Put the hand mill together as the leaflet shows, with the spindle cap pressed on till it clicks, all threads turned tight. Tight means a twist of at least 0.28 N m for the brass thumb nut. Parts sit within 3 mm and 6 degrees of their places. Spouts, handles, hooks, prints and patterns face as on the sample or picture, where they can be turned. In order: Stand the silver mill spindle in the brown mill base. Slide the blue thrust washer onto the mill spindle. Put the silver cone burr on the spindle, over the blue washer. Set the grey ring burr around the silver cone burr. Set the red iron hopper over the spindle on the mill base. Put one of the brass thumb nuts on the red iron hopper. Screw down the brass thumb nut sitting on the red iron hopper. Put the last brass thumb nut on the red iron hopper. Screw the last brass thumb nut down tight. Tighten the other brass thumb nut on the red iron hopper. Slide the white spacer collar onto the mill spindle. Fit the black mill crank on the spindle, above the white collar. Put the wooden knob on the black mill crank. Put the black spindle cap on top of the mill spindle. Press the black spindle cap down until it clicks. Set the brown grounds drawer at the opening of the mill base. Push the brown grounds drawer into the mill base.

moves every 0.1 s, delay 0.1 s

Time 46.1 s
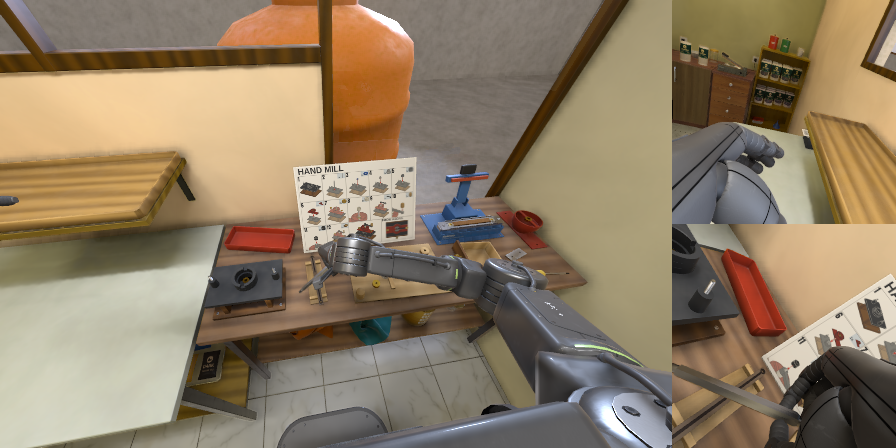C546 R498632339505600506449498586000t515529591i516546592m505538554r491535548l482534544e582595302 L386546302464556575590500544081t513510603i518411604m503411605r489410602l476412586e404493214 E491546

R477462515499477499500
R469463515500477499500
R461468513501479498500
R456472512502480498500
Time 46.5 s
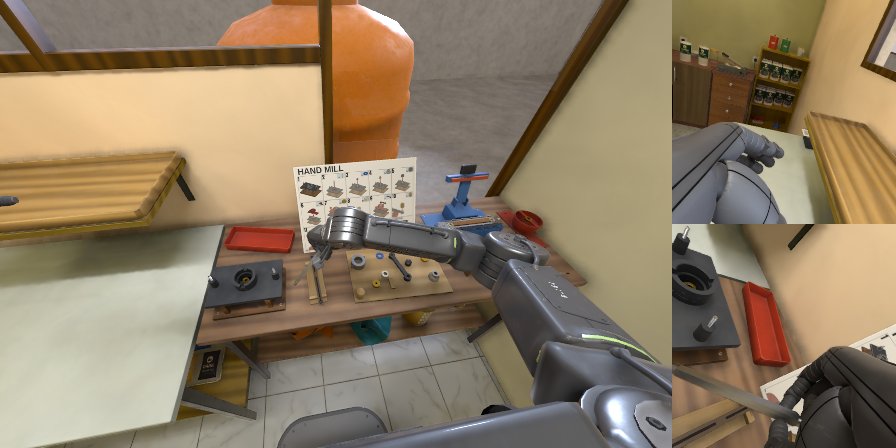C546 R491621344506600506430500572000t515529591i515546592m505538554r491535549l482534545e580585309 L386546302464556575590500544081t513510603i518411604m503411605r489410602l476412586e404493214 E491546

R452477511502482499500
R450482511503482499500
R449487512503482499500
R449492512504482499500
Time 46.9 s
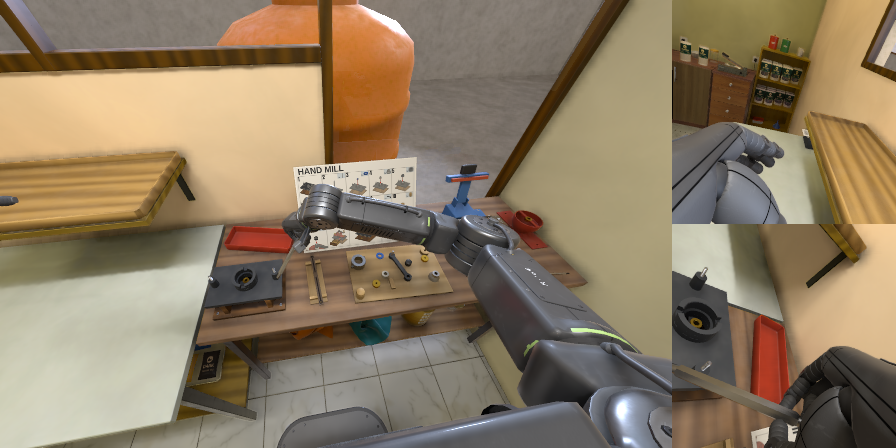C546 R476614348507599509418500557000t515529591i515546592m505538554r491535549l482534545e568580315 L386546301464556575590500544081t513510603i518411604m503411605r489410602l476412586e404493214 E491546

R449497513505482500500
R449502513505482500500
R449506513505482500500
R450508513505482500500
